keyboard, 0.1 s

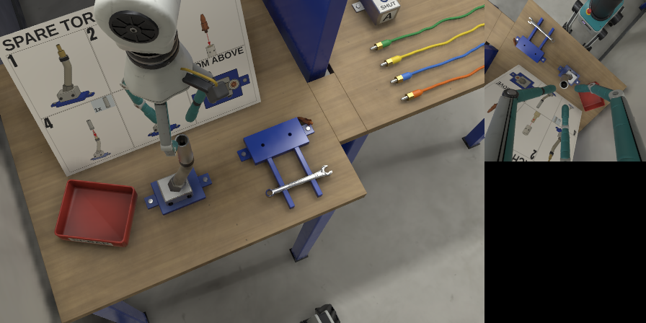R -95 705 334, 0 100 0, -84 0 -54, 43, tips 0 -28 200, 24 14 200, -24 14 200. Camera 980, 1 93 37, 100 -1 0

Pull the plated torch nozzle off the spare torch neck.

> d3 f12
